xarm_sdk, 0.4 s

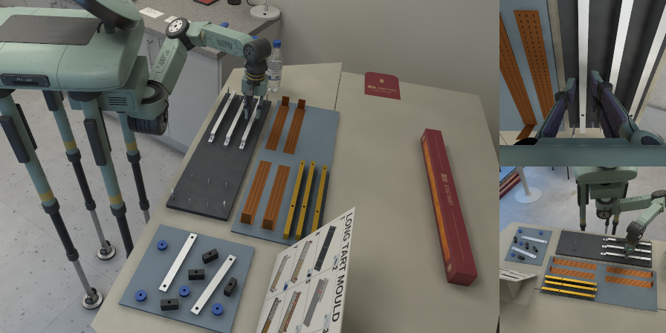R 582 89 68, 0 0 -100, -97 26 0, 24. Base. Camera 509 -1084 933, 5 72 -69, 100 -1 5
arm.set_servo_cartesian([581.7, 89.0, 68.4, -179.9, 0.2, -104.9])
arm.set_gripper_position(168)
base.move(0.0, 0.0, 0.0)

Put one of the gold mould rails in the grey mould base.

arm.set_servo_cartesian([607.1, 15.8, 95.8, -179.9, 0.1, -105.0])
arm.set_gripper_position(139)
